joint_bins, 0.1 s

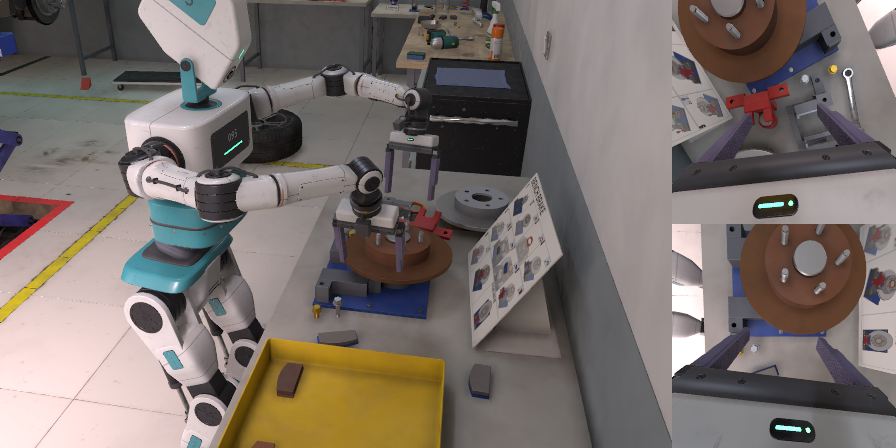R joints 101 33 -100 80 -68 74 -44, 540 -110 150, 1 30 -95, 100 -2 0, 124. L joints 103 46 -101 75 -70 84 -76, 550 271 157, 1 -22 -98, -97 22 -6, 121. Torso joints 355. Base. Camera 840 -1329 909, -27 84 -47, 95 30 0

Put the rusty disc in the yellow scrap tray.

127 116 130 116 131 127 131 255 129 117 125 126 136 121 146 251 129 128 128 128
